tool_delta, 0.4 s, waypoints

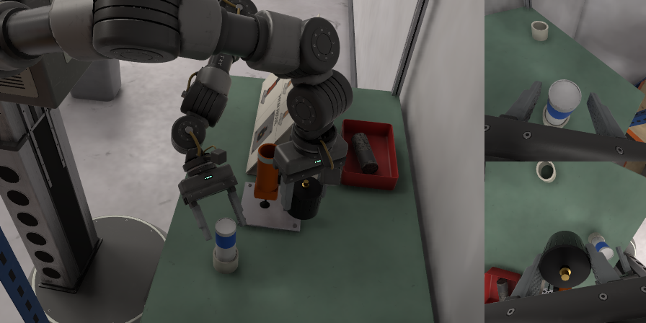R 123 631 569, 0 100 0, -91 0 -41, 59. L -17 796 626, 39 57 -72, -88 0 -47, 68. Base. Camera 1704, 2 70 72, 100 -2 0

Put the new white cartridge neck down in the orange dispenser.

R499500499500500500490 L499499505500501500500 B500500500
